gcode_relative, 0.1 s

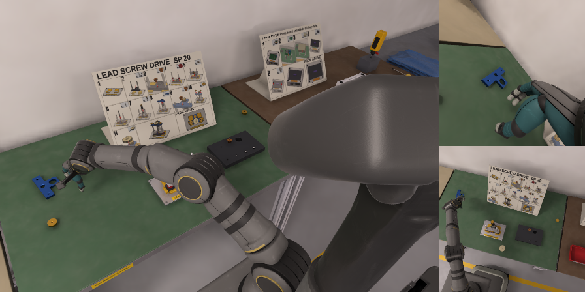R 633 270 54, 2 0 -100, 99 17 2, 46, tips 13 10 104, 20 69 105, 5 68 105. Base. Camera -86 338 788, 57 -49 -66, -59 -80 9

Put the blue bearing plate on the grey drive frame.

G91 G1 X0.6 Y0.4 Z-0.5 A-0.1 B0.1 C0.0 S46.1
M100 (base) 20.5 12.9 0.0
